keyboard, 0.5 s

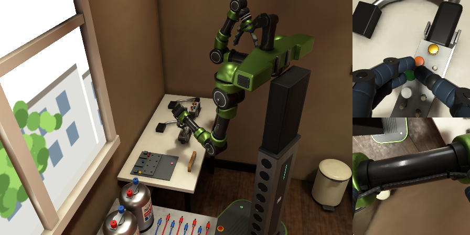R 373 710 1704, 0 100 0, -71 0 71, 126, tips 0 -75 146, 12 74 147, -12 74 147. L -21 1287 1723, -23 82 52, 97 25 4, 3, tips 0 12 145, 12 -4 145, -12 -12 147. Base. Camera 2261, -3 58 82, 100 5 0

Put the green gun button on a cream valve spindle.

L> f1 s1 x3
